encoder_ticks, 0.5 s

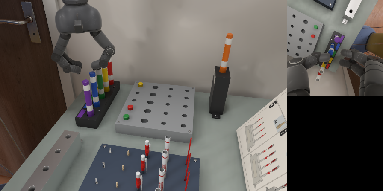R joints 121 21 -107 131 -68 18 15, 520 3 121, 1 0 -100, -100 -9 -1, 25, tips 0 -25 158, 15 23 160, -15 22 159. Torso joints 585. Camera 633 -598 418, 6 83 -55, 100 -8 -1
3424,2284,833,3542,1280,2250,2216,25,0,-25,158,15,23,160,-15,22,159,585

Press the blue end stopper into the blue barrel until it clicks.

3414,2284,819,3554,1289,2228,2216,25,0,-25,158,15,24,160,-15,23,159,585
